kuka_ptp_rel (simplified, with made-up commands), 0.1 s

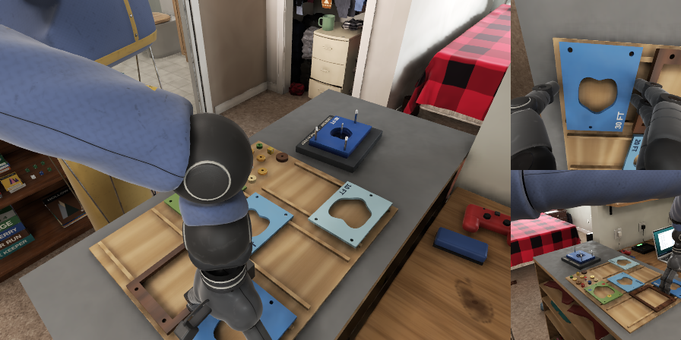R joints 98 52 -125 84 -63 8 -40, 798 -526 888, -1 1 -100, -95 31 1, 128, tips 0 -76 177, 15 75 178, -15 75 178. Torso joints 806. Camera 953 -728 1438, -35 69 -63, 91 42 -4

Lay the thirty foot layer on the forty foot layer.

PTP_REL {A1 -0.02, A2 0.19, A3 0.04, A4 0.45, A5 0.02, A6 -0.24, A7 0.21}
GRIP(116.5)
SET_thumb({thumb_x 0.0, thumb_y 8.9, thumb_z 0.0})
SET_index({index_x 0.0, index_y -7.9, index_z 0.0})
SET_middle({middle_x 0.0, middle_y -6.7, middle_z -0.1})
